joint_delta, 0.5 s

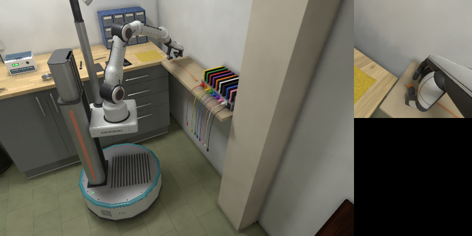R joints -49 21 92 -29 34 34, 533 533 924, -2 15 -99, 92 39 4, 13, tips 24 42 155, 25 91 156, 9 62 105, -14 57 94, -30 56 84. Torso joints 392. Base. Camera 241 -1273 1728, 13 78 -61, 98 -18 -1

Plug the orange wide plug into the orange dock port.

R475506503325588684493t500506500i500494500m500500500r500500500l500500500 B500500500
